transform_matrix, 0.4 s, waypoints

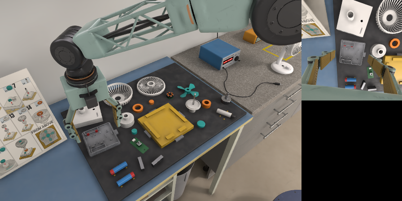R 738 -757 73, 0 0 -100, -99 12 0, 138. Camera 850 -235 689, -40 -60 -69, -82 57 -2
matrix: -0.119 -0.993 0.000 0.738 -0.993 0.119 -0.002 -0.757 0.002 0.000 -1.000 0.073; gripper: 0.138

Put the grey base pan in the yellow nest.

matrix: -0.119 -0.993 0.000 0.738 -0.993 0.119 -0.002 -0.756 0.002 0.000 -1.000 0.038
